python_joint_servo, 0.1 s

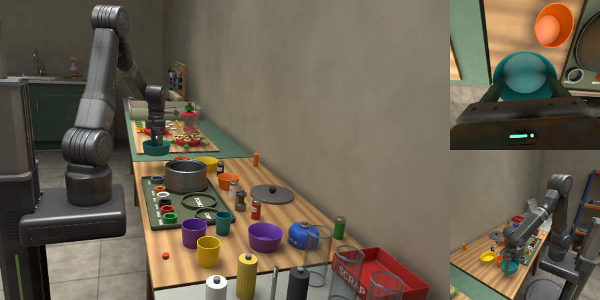R joints -61 31 99 0 51 52, 320 340 115, 0 0 -100, 17 -99 0, 90. Torso joints 480. Base. Camera 142 -1135 533, 31 91 -28, 95 -30 6
arm.servo_j([-1.070, 0.533, 1.726, -0.002, 0.882, 0.903])
arm.gripper.move(0.090)
torso.move(0.480)
base.move(0.000, 0.000, 0.000)

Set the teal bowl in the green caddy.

arm.servo_j([-0.987, 0.442, 1.777, -0.004, 0.926, 0.823])
arm.gripper.move(0.093)
